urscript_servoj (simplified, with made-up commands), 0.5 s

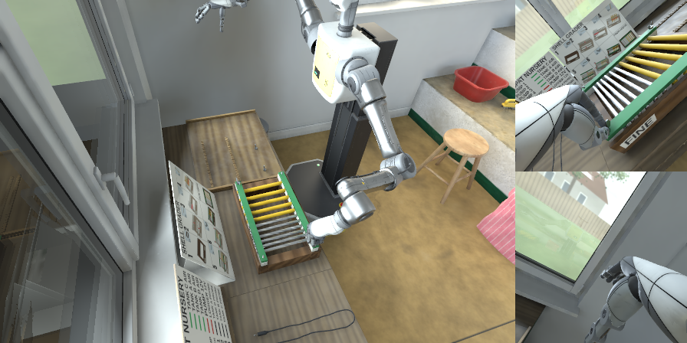R joints -13 128 29 111 -102 43 -115, 589 -352 493, 43 0 -90, 89 -15 43, 104, tips 9 -10 133, 25 112 135, 7 113 135, -11 113 131. L joints -10 56 31 96 71 -76 -24, 436 707 113, 0 0 -100, -99 15 0, 0, tips 17 -42 132, 18 -59 133, 7 -47 75, -11 -44 67. Torso joints 731. Base. Camera 810 1207 1101, -20 -66 -73, -96 28 0
right: servoj([-0.2220, 2.2331, 0.5010, 1.9456, -1.7780, 0.7427, -2.0012])
right: rq_move(0)
right: set_thumb([0.009, -0.010, 0.133])
right: set_index([0.025, 0.112, 0.135])
right: set_middle([0.007, 0.113, 0.135])
right: set_ring([-0.011, 0.113, 0.131])
left: servoj([-0.1735, 0.9742, 0.5494, 1.6691, 1.2468, -1.3187, -0.4177])
left: rq_move(255)
left: set_thumb([0.017, -0.042, 0.132])
left: set_index([0.018, -0.059, 0.133])
left: set_middle([0.007, -0.047, 0.075])
left: set_ring([-0.011, -0.044, 0.067])
set_torso([0.731])
set_base([0.000, 0.000, 0.0000])

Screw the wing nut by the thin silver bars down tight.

right: servoj([-0.2221, 2.2330, 0.5010, 1.9451, -1.7769, 0.7424, -2.0016])
left: rq_move(216)
left: set_thumb([0.014, -0.027, 0.134])
left: set_index([0.016, -0.078, 0.135])
left: set_middle([0.007, -0.048, 0.078])
left: set_ring([-0.011, -0.044, 0.070])
set_base([0.000, 0.000, -0.0001])
